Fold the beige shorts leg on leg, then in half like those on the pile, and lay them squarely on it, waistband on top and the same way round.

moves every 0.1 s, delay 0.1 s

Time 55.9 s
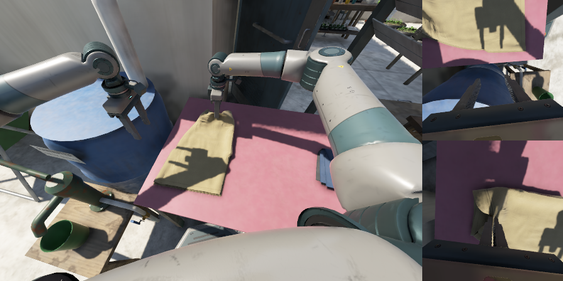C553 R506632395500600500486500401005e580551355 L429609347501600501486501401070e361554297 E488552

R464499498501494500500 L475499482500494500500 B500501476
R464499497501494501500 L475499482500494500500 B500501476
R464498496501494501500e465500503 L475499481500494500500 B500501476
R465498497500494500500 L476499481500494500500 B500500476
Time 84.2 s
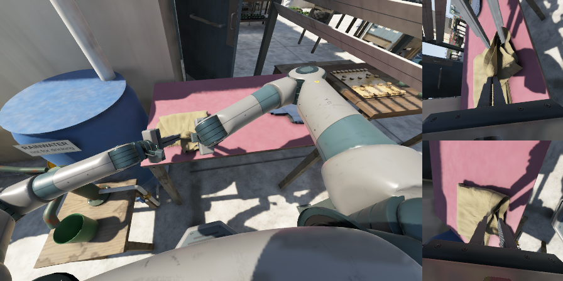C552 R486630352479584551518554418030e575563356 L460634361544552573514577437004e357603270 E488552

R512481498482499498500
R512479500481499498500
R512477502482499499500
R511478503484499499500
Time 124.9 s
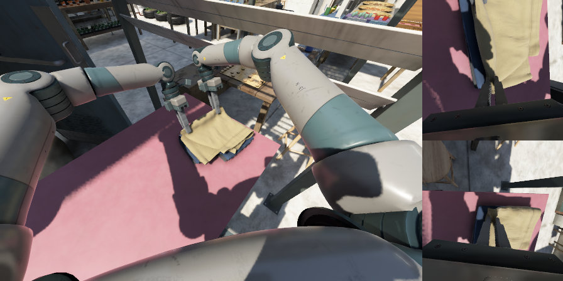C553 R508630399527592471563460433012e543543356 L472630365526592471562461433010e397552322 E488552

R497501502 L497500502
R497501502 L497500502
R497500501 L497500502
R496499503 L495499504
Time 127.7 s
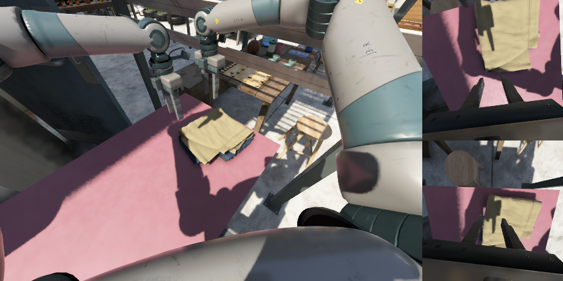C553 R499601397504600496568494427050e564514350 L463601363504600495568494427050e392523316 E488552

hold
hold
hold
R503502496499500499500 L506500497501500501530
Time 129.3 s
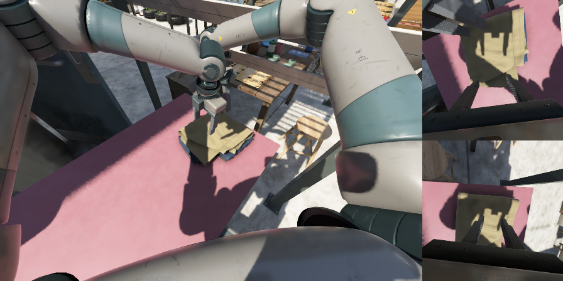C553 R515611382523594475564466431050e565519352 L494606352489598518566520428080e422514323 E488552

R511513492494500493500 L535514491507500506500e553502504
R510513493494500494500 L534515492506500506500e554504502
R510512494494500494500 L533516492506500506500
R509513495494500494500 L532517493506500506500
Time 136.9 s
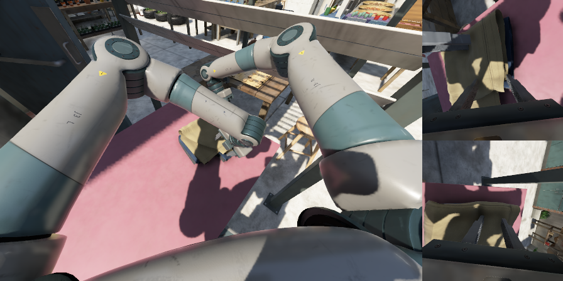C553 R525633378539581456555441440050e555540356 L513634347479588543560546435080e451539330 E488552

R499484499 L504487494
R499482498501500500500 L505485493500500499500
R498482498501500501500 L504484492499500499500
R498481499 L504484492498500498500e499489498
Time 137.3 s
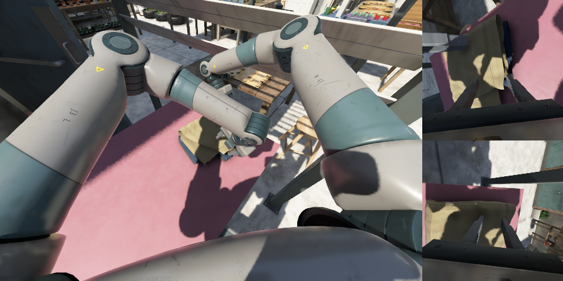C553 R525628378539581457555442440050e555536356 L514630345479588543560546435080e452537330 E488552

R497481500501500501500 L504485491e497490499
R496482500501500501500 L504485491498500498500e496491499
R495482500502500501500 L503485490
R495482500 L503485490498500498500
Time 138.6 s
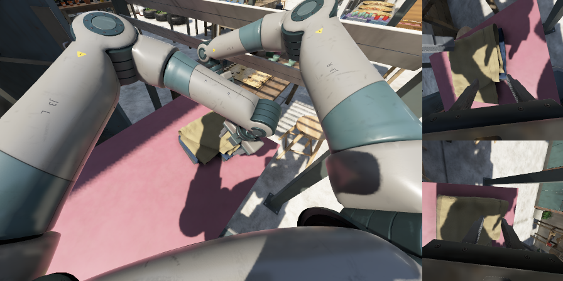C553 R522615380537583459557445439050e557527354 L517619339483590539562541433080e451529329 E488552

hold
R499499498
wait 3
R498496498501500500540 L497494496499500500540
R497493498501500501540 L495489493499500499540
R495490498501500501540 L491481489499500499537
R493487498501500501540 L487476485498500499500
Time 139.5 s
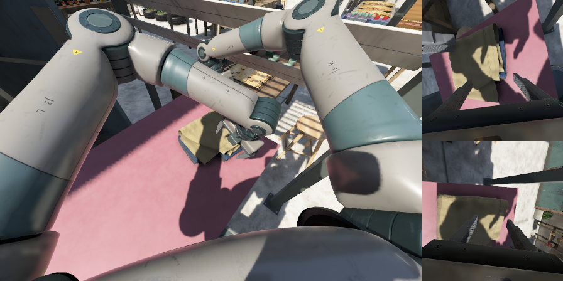C553 R521614379537584460557446438090e557527354 L516617337483591538562540432120e450529329 E488552

R492485498501500500537 L483472480497500499500
R491483497e491492498 L480470477497499499500
R490482497e491492497 L477471474497499499500
R490482497501500501500e492492498 L475474472497499499500
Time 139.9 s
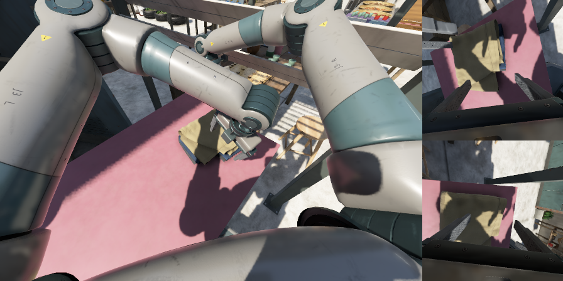C553 R519609379536584461557446438128e556524353 L511608331485592536563537431128e444523328 E488552

R491482498e493493498 L474478470496499499500
R491482498 L473480470496499498500
R491482497 L471481470496499499500
R490482497501500501500 L470482470496500499500
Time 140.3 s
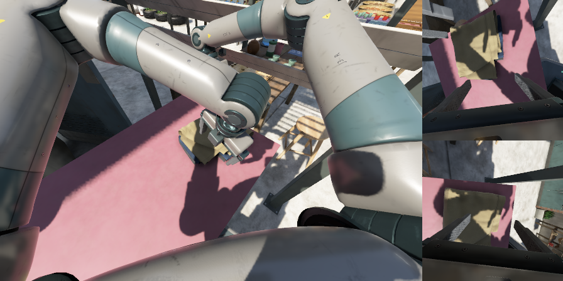C553 R516603379536585461558448437128e554520352 L502600321486594532564533431128e435517326 E488552

R491482497 L469484469496500499500
R491482497 L469486469496499499500
R491483497 L468488469496499499500
R491483497501500501500 L468491470496499499500
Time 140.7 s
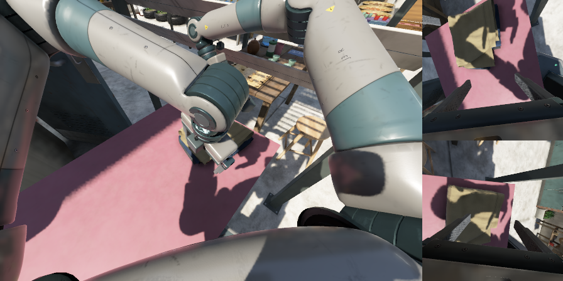C553 R513598378535586462558449437128e553517351 L493595312488595528564529429128e425513323 E488552

R491483498 L469493471496499499500
R492484498 L472495473
R494487498 L477497478497500500500
R496491498 L483498484
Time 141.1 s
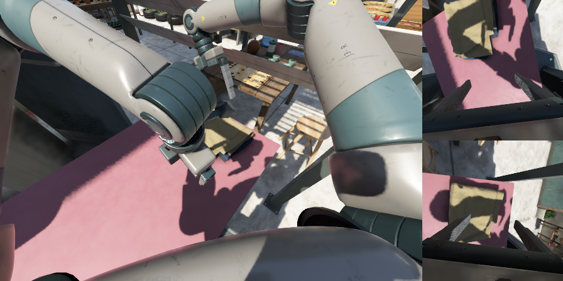C553 R510592378534586463559450437128e552515350 L481593302489596524566525429128e415511320 E488552

R498495498 L490499490
hold
hold
R500499499
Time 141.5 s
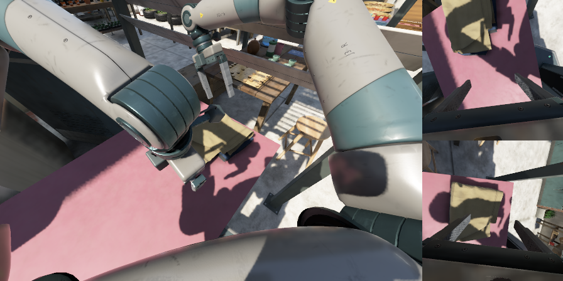C553 R509590378534586463559450437128e551514350 L478593299489597523565524428128e412510319 E488552

hold
hold
hold
hold
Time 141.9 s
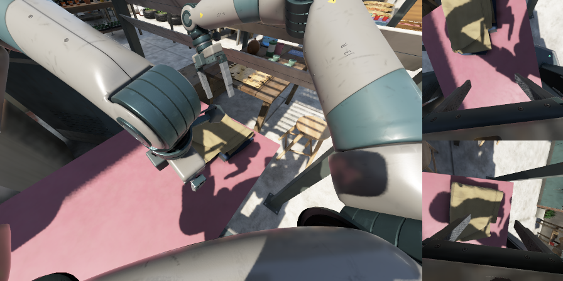C553 R509590378534586463559450437128e551514350 L478593299489597523565524428128e412510319 E488552

L501499499
hold
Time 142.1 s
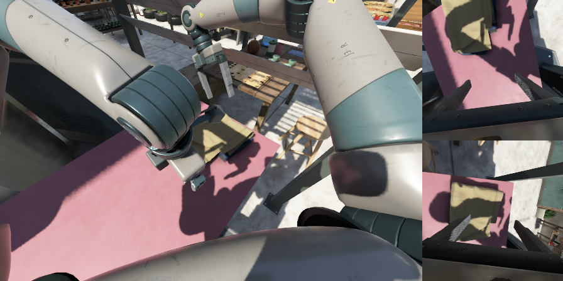C553 R509590378534586463559450437128e551514350 L478593299489597523565524428128e412510319 E488552

hold
hold
hold
hold
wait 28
done
